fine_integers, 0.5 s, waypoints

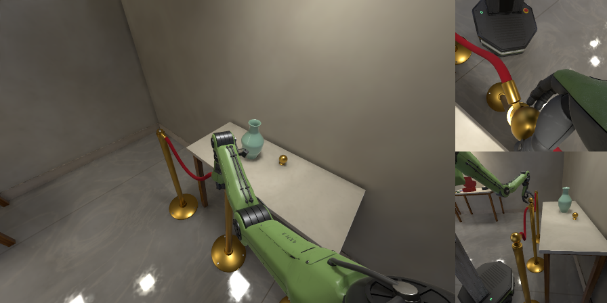R 603 -169 945, 40 -41 -82, -53 62 -58, 59, tips 15 10 125, 24 83 125, 7 84 125, -10 40 66. Base. Camera 130 -24 1547, 71 -21 -67, -28 -96 0
60323,-16851,94507,-9789,26045,-8103,5860,1493,980,12480,2368,8321,12547,666,8358,12508,-967,4041,6571,0,0,0

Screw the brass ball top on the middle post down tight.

60290,-17142,94423,-16664,20489,-6563,5830,1481,992,12481,2366,8339,12547,671,8376,12511,-968,4054,6508,1,0,-2
